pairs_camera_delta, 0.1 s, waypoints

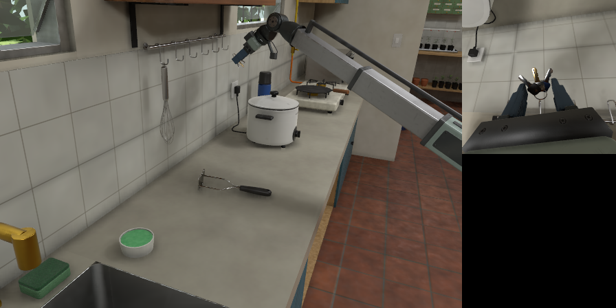R 32 -396 1500, -66 44 61, -41 47 -78, 49. Camera 627, 3 -92 -38

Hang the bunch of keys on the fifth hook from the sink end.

position x=-46 y=-41 z=+13 rotation rx=-4.5 ry=+1.8 rz=+9.3 grip=-10
